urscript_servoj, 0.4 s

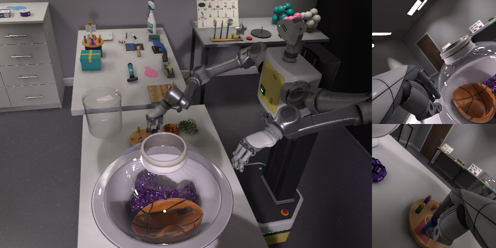R joints 46 35 -55 100 25 -67 55, 707 -91 49, 8 4 -100, 97 24 9, 4, tips 16 37 134, 17 66 136, 7 48 68, -11 47 60. L joints 52 132 -64 134 38 -34 89, 505 552 397, 39 15 -91, -85 -31 -42, 8, tips 17 -38 134, 25 -62 136, 7 -63 135, -12 -64 131. Torso joints 661. Base. Camera 908 1290 1204, -21 -76 -62, -97 23 5
servoj([0.8098, 0.6177, -0.9668, 1.7518, 0.4423, -1.1749, 0.9607]) # right
rq_move(245) # right
set_thumb([0.016, 0.037, 0.134]) # right
set_index([0.017, 0.066, 0.136]) # right
set_middle([0.007, 0.048, 0.068]) # right
set_ring([-0.011, 0.047, 0.060]) # right
servoj([0.9125, 2.3011, -1.1197, 2.3470, 0.6683, -0.5854, 1.5579]) # left
rq_move(236) # left
set_thumb([0.017, -0.038, 0.134]) # left
set_index([0.025, -0.062, 0.136]) # left
set_middle([0.007, -0.063, 0.135]) # left
set_ring([-0.012, -0.064, 0.131]) # left
set_torso([0.661])
set_base([0.000, 0.000, 0.0000])

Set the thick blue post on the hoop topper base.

servoj([0.8044, 0.6161, -0.9867, 1.7331, 0.4305, -1.1482, 0.9715]) # right
rq_move(255) # right
set_thumb([0.017, 0.054, 0.129]) # right
set_index([0.019, 0.050, 0.130]) # right
servoj([0.9100, 2.2981, -1.1152, 2.3450, 0.6725, -0.5877, 1.5548]) # left
rq_move(235) # left
set_thumb([0.016, -0.038, 0.134]) # left
set_index([0.025, -0.063, 0.136]) # left
